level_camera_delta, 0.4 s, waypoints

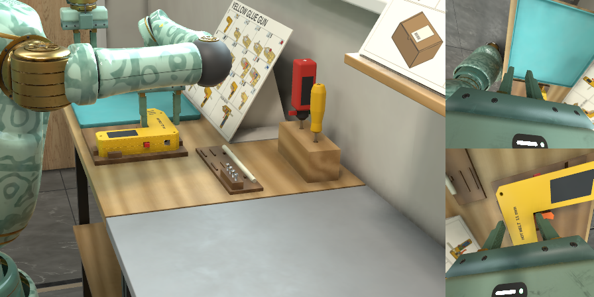R -134 556 1597, 2 100 -8, -95 0 -30, 64. L -336 456 1795, 0 100 0, 96 0 29, 25. Base. Camera 616, 1 36 93, 100 -2 0

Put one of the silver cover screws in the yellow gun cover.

R520481473501500500500 B500500500
